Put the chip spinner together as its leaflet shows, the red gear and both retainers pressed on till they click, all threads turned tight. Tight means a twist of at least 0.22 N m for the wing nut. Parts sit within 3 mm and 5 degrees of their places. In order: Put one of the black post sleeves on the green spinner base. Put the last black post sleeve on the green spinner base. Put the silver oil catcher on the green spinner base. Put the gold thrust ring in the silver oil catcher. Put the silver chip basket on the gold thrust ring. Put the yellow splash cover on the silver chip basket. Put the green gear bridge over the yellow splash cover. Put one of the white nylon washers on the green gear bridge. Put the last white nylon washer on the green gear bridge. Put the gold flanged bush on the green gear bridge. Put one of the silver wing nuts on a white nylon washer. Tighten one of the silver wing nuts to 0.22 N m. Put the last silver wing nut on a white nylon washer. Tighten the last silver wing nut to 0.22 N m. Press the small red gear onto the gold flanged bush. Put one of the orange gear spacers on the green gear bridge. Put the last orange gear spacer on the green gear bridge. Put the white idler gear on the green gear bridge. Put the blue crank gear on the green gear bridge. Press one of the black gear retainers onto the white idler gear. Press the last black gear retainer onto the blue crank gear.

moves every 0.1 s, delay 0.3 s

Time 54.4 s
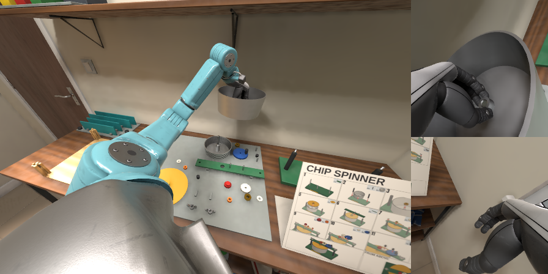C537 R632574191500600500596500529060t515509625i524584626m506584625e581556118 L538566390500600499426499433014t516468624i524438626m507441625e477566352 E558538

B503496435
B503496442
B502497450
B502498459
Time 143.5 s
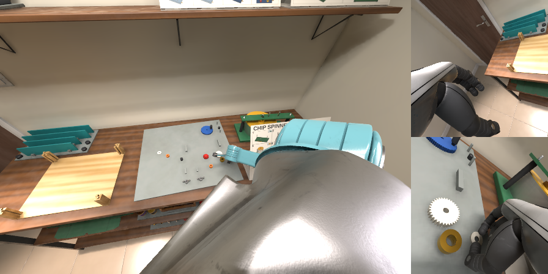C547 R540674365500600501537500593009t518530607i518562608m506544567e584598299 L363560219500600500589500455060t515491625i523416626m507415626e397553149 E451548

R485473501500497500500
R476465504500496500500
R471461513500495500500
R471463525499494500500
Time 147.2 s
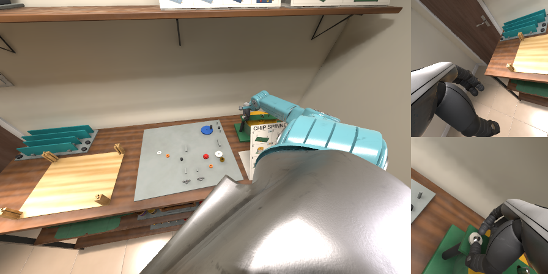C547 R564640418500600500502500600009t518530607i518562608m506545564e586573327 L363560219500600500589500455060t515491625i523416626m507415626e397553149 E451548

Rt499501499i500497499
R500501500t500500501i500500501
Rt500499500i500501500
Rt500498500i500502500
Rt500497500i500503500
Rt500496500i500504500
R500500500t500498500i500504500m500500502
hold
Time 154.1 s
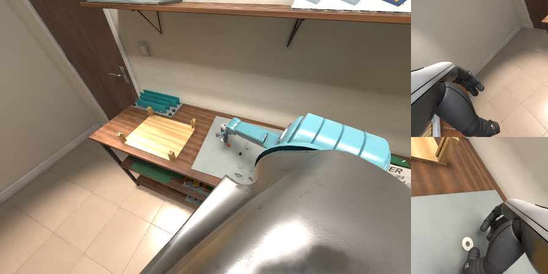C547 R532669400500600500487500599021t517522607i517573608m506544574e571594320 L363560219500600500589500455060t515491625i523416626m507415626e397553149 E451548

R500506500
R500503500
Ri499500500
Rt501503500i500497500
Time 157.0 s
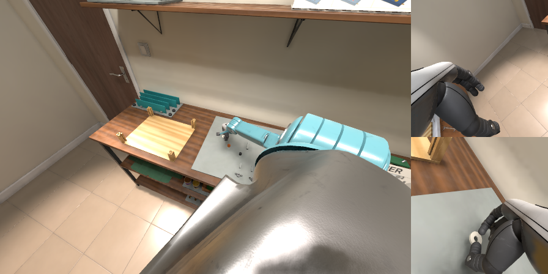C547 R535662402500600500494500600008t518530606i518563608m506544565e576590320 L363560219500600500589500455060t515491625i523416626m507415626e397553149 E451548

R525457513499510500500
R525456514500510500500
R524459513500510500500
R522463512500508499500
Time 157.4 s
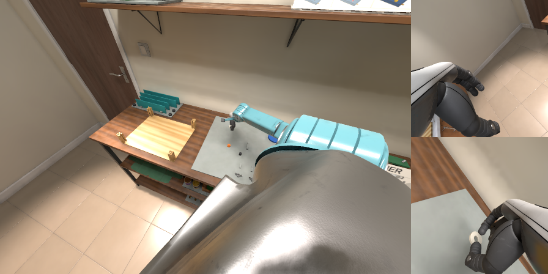C547 R545644408500600500509500600008t518530606i518563608m506544565e583581323 L363561219500600500589500455060t515491625i523416626m507415626e397553149 E451548

R518469510500506499500
R514476507
R509485505
R504493502
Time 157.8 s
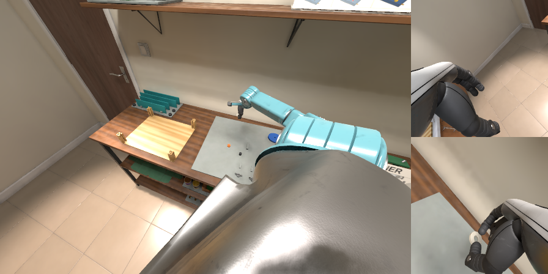C547 R555628413500600500521500598008t518530606i518563608m506544565e587574325 L363561219500600500589500455060t515491625i523416626m507415626e397553149 E451548

hold
hold
hold
hold
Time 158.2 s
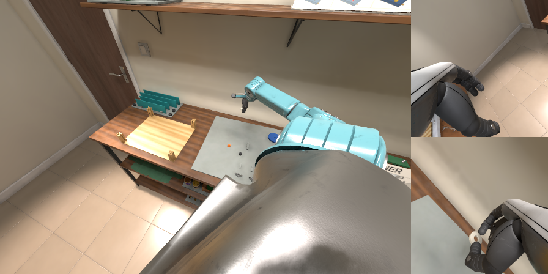C547 R558622414500600500523500597008t518530606i518563608m506544565e588572326 L363561219500600500589500455060t515491625i523416626m507415626e397553149 E451548

B500499499
B499497493
B496491483
B493484471
B490478459
B488473449
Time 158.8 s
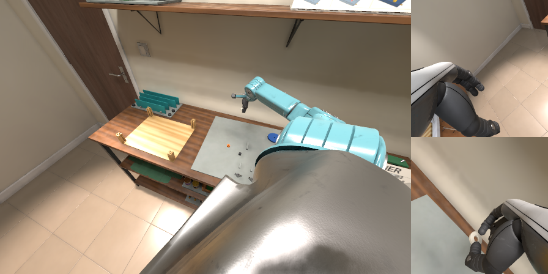C547 R558622414501600500523500597008t518530606i518563608m506544565e590572326 L363561219500600500589500455060t515491625i523416626m507415626e397553150 E451548

B486469440
B484466433
B483463428
B482461425
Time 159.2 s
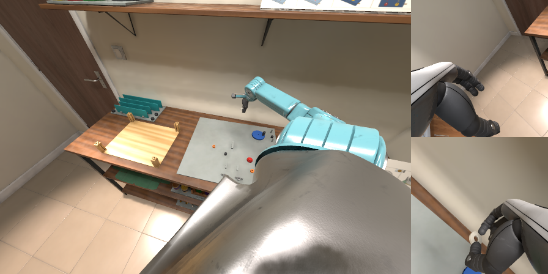C547 R558622414500600500523500597008t518530606i518563608m506544565e592572325 L363561219500600500589500455060t515491625i523416626m507415626e397553152 E451548

B481460423
B481461424
B482462427
B483465432
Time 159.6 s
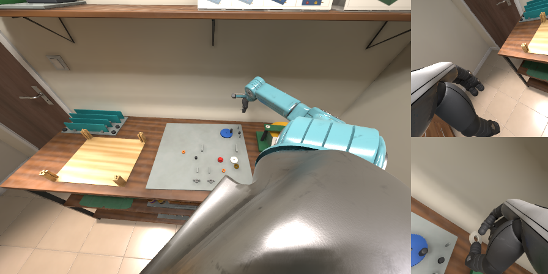C547 R558622414500600500523500597008t518530606i518563608m506544565e593572324 L363561219500600500589500455060t515491625i523416626m507415626e397553153 E451548

B485468438
B487473447
B490478456
B493483467
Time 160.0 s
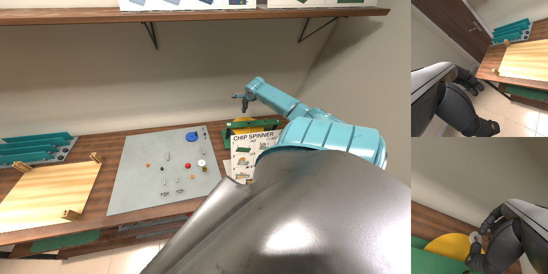C547 R558622414500600500523500597008t518530606i518563608m506544565e591572324 L363560219500600500589500455060t515491625i523416626m507415626e396553152 E451548

B496489479
B498495491
hold
hold
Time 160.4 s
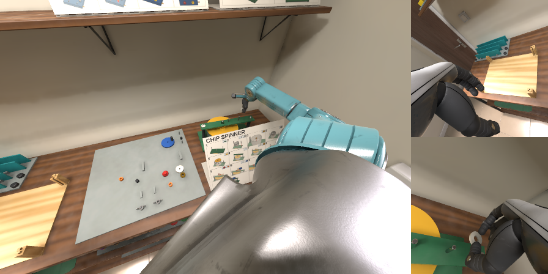C547 R558622414500600500523500597008t518530606i518563608m506544565e588572325 L363560219500600500590500455060t515491625i523416626m507415626e396553149 E451548

hold
hold
hold
hold
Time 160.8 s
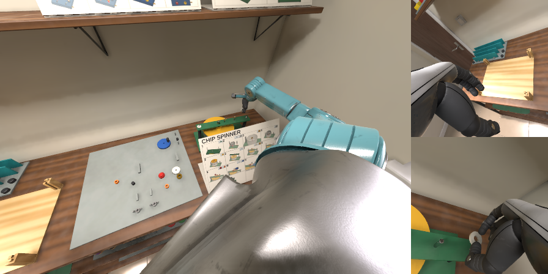C547 R558622414500600500523500597008t518530606i518563608m506544565e588572326 L363561219500600500589500455060t515491625i523416626m507415626e397553149 E451548

hold
R506507502500503500500
R514515505500506500500
R518521507500508500500
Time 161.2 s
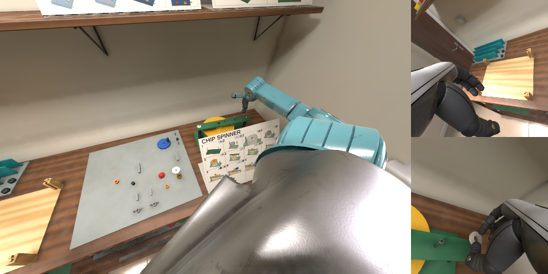C547 R558622414500600500523500597008t518530606i518563608m506544565e588572326 L363561219500600500589500455060t515491625i523416626m507415626e397553149 E451548

R518521508500509500500
R516519506500507500500
R512516504
R507510502500501500500t499501500i500495498m500501499
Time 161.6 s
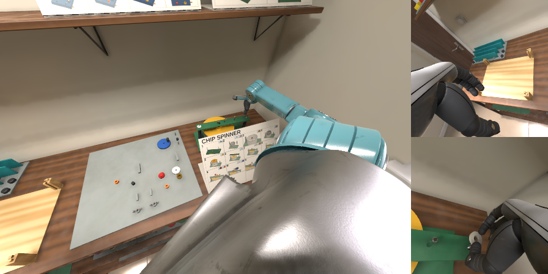C547 R564629416500600500531500595008t518530606i518563608m506544565e585575326 L363561219500600500589500455060t515491625i523416626m507415626e397553149 E451548

hold
hold
hold
hold
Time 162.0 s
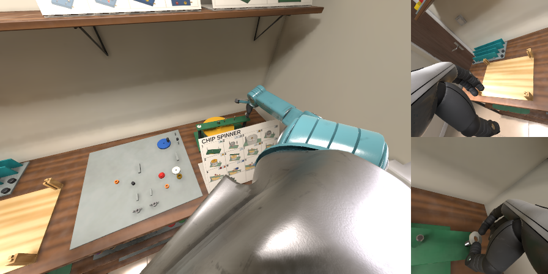C547 R568634418500600500536500593009t518530607i518562608m506544565e584576327 L363561219500600500589500455060t515491625i523416626m507415626e397553149 E451548

hold
R499500500
hold
hold
hold
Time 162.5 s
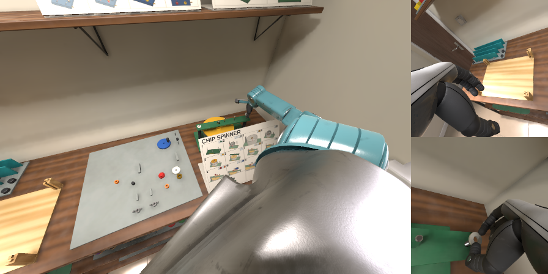C547 R568634418500600500536500593009t517530607i518562608m506545564e584576327 L363561219500600500589500455060t515491625i523416626m507415626e397553149 E451548

R501506501
R501512501500501501500
R501513500
R500510500
R500507500
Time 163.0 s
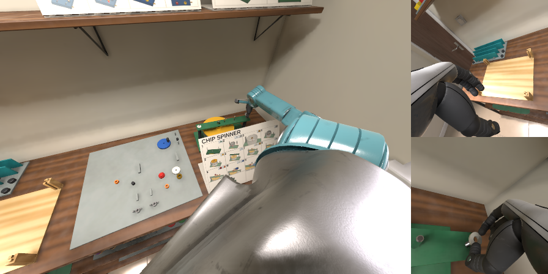C547 R568635418500600500536500593009t517530607i518562608m506545564e583577327 L363561219500600500589500455060t515491625i523416626m507415626e397553149 E451548

R500506500
R500505500
R500505500
hold
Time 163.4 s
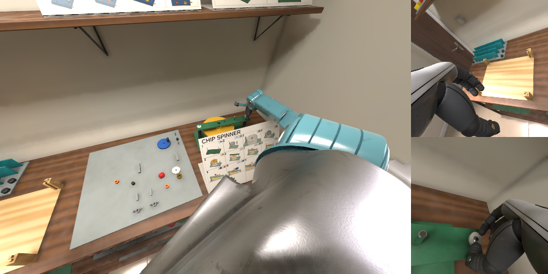C547 R568639418499600500537501593009t517530607i518562608m506545564e581579327 L363561219500600500589500455060t515491625i523416626m507415626e397553149 E451548

hold
hold
Ri501497499
Rt500501500i500499500
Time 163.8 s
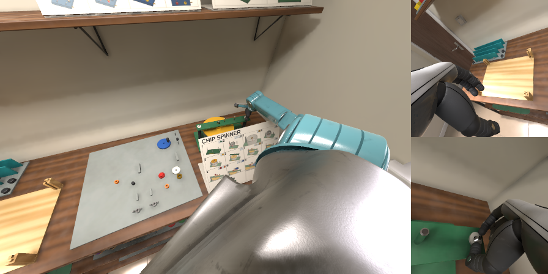C547 R568641418499600500537500593009t517530607i518562608m506545564e581579327 L363561219500600500589500455060t515491625i523416626m507415626e397553149 E451548

Rt500499500i500501500
Rt500498500
Rt500497501i500502500
Rt500497500i500503500
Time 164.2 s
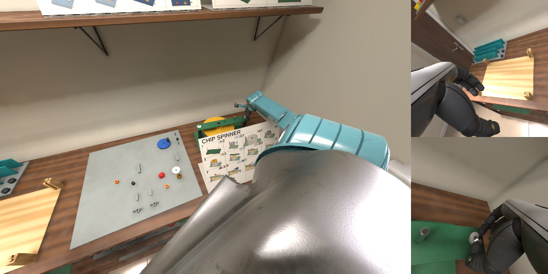C547 R568641418499600500537501593009t517530607i518562608m506545564e581579327 L363561219500600500589500455060t515491625i523416626m507415626e397553149 E451548

Rt500497500i500504500m500500501
Rt500499500
Rm500499505
Rt500501500m500500506
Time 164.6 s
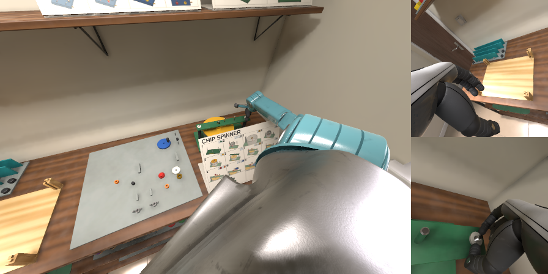C547 R568641418499600500537501593013t517527607i518565608m506545564e581579327 L363561219500600500589500455060t515491625i523416626m507415626e397553149 E451548

Rt500501499m500500506
Rm500500505
hold
hold
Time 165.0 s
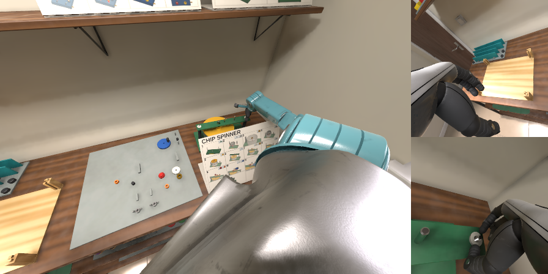C547 R568641418499600500537501593014t517526607i518567608m506544570e581579327 L363561219500600500589500455060t515491625i523416626m507415626e397553149 E451548

R500488500500499500500m500500501
R497474499t499497500i499503500
R489464497500498500500t499492501i499507499
R478463495500497500500
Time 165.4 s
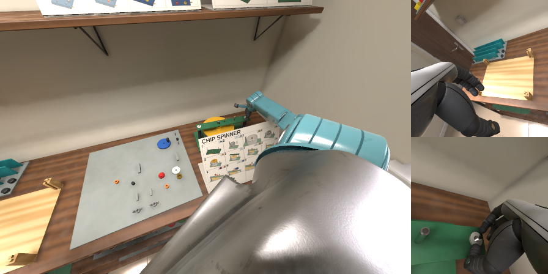C547 R568641418499600500536501593014t518527606i518567608m506544573e582578327 L363561219500600500589500455060t515491625i523416626m507415626e397553149 E451548

R465472491500497500500t499495500i499505500e502492504
R454485488500497500500e494498507
R448496487500497500500
R446502487499497500500
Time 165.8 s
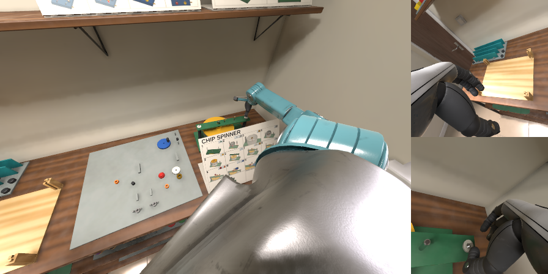C547 R561626417499600500533500594024t517520607i517573607m506544574e585574327 L363561219500600500589500455060t515491625i523416626m507415626e397553149 E451548

R446505486499497500500
R446506486500496500500
R446506486500496500500
R446505486500497500500
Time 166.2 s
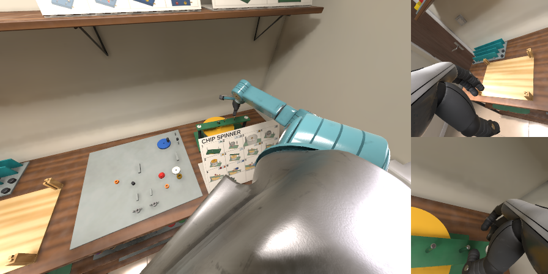C547 R540625411500600500529500596025t516519607i516574608m506544574e578578330 L363561219500600500589500455060t515491625i523416626m507415626e397553149 E451548

R446505486500497500500
R447506485500497501500
R447506484500496501500
R448506482500496500500
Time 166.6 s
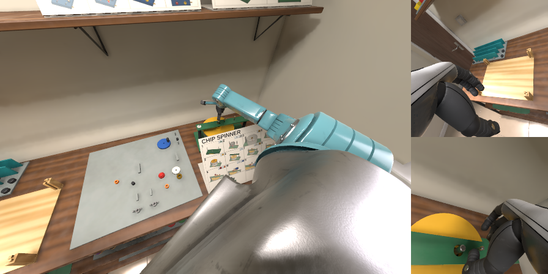C547 R518627405500600500525500597025t516519607i516575608m506544574e564585332 L363561219500600500589500455060t515491625i523416626m507415626e397553149 E451548

R449506480500497500500
R450506477500497500500
R452506473500497500500e468508496
R454506469500497500500e471507494
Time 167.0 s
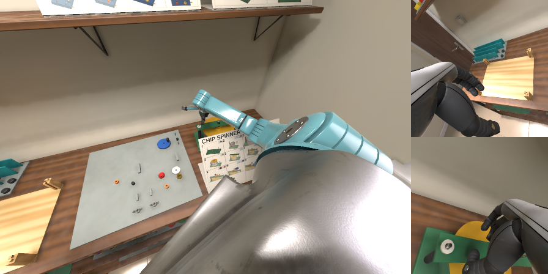C547 R496630398500600500520500598025t516519607i516575608m506544574e549590332 L363561219500600500589500455060t515491625i523416626m507415626e397553149 E451548

R459506464500496500500
R464506459500496500500
R473506454500497500500
R482505450500497501500
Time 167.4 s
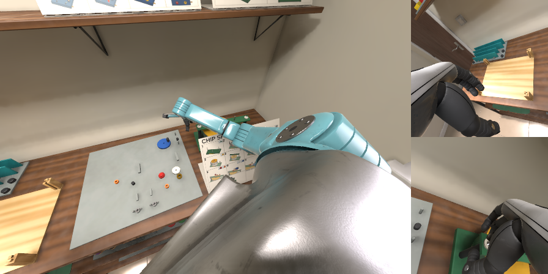C547 R476632386500600500516500599025t516519607i516575608m506544574e537593329 L363560219500600500589500455060t515491625i523416626m507415626e397553149 E451548

R493505446499497500500
R500505445499497500500
R504506445500497500500e511513483
R505510446500496500500
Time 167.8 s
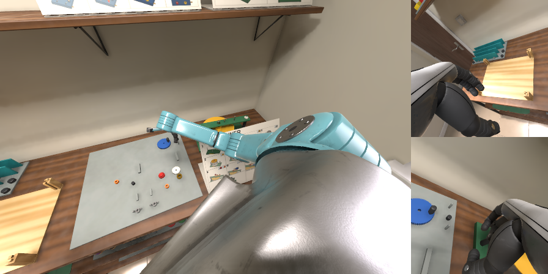C547 R466634367500600501511499599025t516519607i516575608m506544574e534599322 L363561219500600500589500455060t515491625i523416626m507415626e397553149 E451548

R505520452499497499500
R504531460499497499500
R503539473499497500500
R502541485500497500500
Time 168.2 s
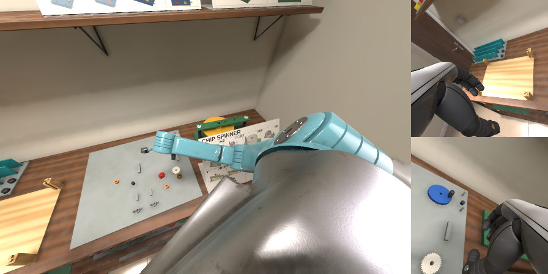C547 R467638344499600501506499600025t516519607i516575608m506544574e538605314 L363560219500600500589500455060t515491625i523416626m507415626e397553149 E451548

R501535494
R500527498
R500515500
hold
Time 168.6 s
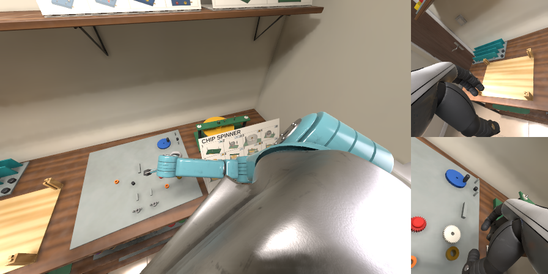C547 R468653334500600500502500600025t516519607i516575608m506544574e541609307 L363560219500600500589500455060t515491625i523416626m507415626e397553149 E451548

hold
hold
R501512500499500500500e501499501
R502524500e501500499
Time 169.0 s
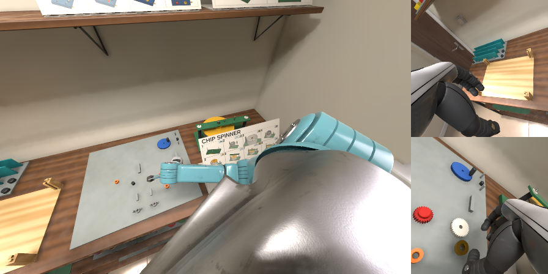C547 R468659334500600500502500600025t516519607i516575608m506544574e541609306 L363560219500600500589500455060t515491625i523416626m507415626e397553149 E451548

R502526500
R501521500
R500516500
R500512500
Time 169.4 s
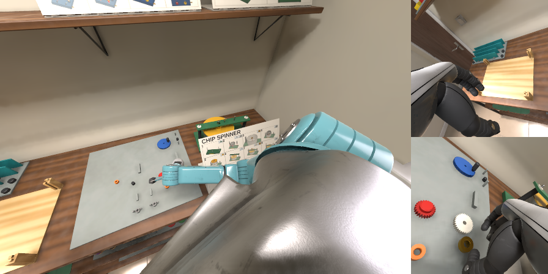C547 R469666334500600499502501600025t516519607i516575608m506544574e541609306 L363561219500600500589500455060t515491625i523416626m507415626e397553149 E451548

R500508500
R500506500
hold
hold
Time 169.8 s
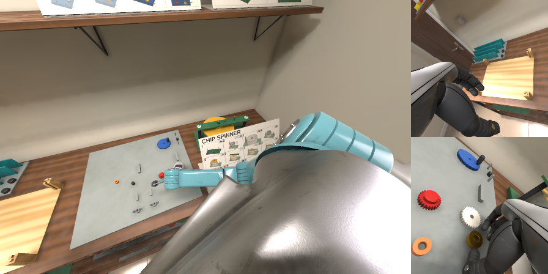C547 R469672334500600499502501600025t516519607i516575608m506544574e541610304 L363561219500600500589500455060t515491625i523416626m507415626e397553149 E451548

hold
Rt501504500i501495500
hold
Rt501504500i501495500
Ri500495500
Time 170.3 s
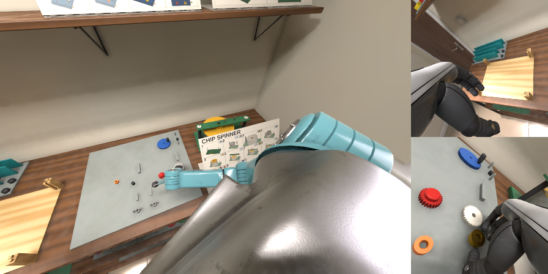C547 R469672334500600500502500600024t516520607i516574608m506544574e541610304 L363561219500600500589500455060t515491625i523416626m507415626e397553149 E451548

Rt500502500i500495500
Rt500502500i500495500
Rt500503500i500495500
Rt501504500i501495500
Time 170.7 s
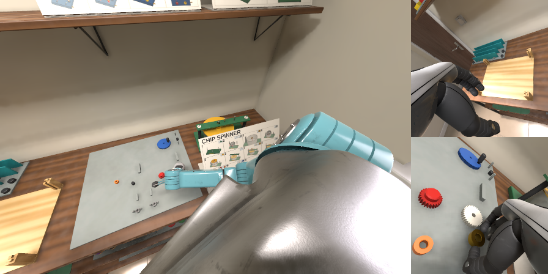C547 R469672334500600500502500600017t517524607i517567608m506544574e541610304 L363561219500600500589500455060t515491625i523416626m507415626e397553149 E451548

Rt500500499i500499499
Rt500502499i501497498m500500498
Rt500502498m500500497
Rt500504499i500496499
Ri500496499m500500497
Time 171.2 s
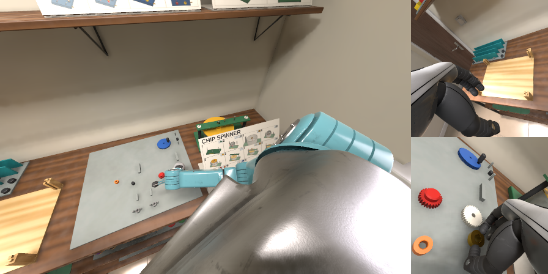C547 R469672334500600500502500600014t517525607i518564608m506544574e541610304 L363561219500600500589500455060t515491625i523416626m507415626e397553149 E451548

Rm500500497
Ri501495498m500500497
hold
R500499500m500500497
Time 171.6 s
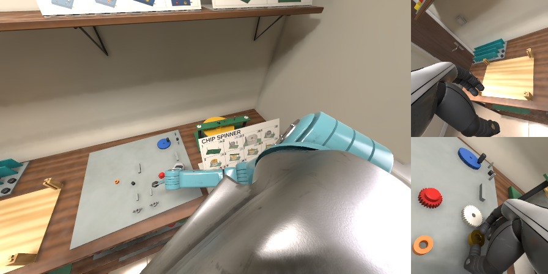C547 R469672334500600500502500600012t517527607i517564608m506544570e541610304 L363561219500600500589500455060t515491625i523416626m507415626e397553149 E451548

R500496500
R500487500500498500500
R500476500500496500500m500501498
R500463500500492500500
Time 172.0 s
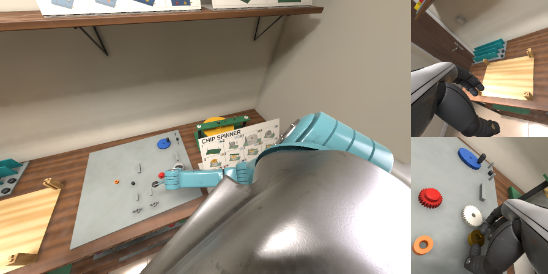C547 R469672334500600500502500600012t517527607i518564608m506544567e541610304 L363561219500600500589500455060t515491625i523416626m507415626e397553149 E451548

R500454500500490500500e511491519
R500448501500488500500
R499445501500487500500
R500444500500487500500
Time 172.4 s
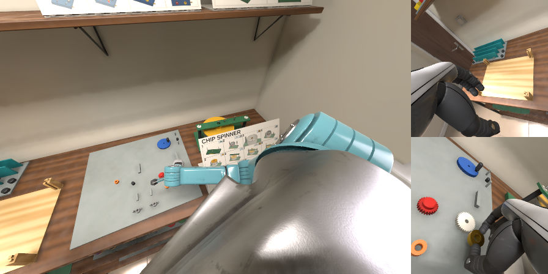C547 R469660334500600500494500600013t517527607i518564608m506545565e545608309 L363561219500600500589500455060t515491625i523416626m507415626e397553149 E451548

R500444500500487499500
R500444500500487499500e496485522
R499444501499487500500e493484523
R501445504499488500500e493483523
